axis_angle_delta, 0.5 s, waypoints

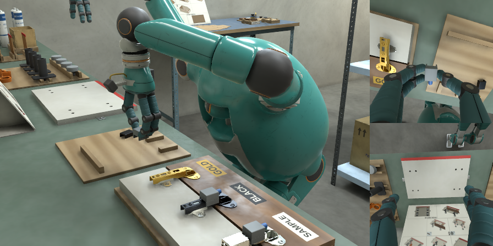R 422 -439 291, 0 0 -100, 0 100 0, 126, tips 0 -75 146, 12 74 147, -12 74 147. L 502 208 100, 0 1 -100, 18 -98 -1, 19, tips 0 17 145, 12 -18 146, -12 -19 146. Base. Camera 867 1034 447, -47 -81 -35, -86 51 -2

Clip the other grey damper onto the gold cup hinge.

right position: 0.0 0.0 0.0
left position: -1.5 11.9 -1.4; rotation: 0.07 0.00 -1.00 11.0; gripper: 0.4; thumb: 0.0 -1.0 -0.4; index: 0.0 0.9 -0.3; middle: 0.0 0.9 -0.3
base: 0.0 0.0 0.0
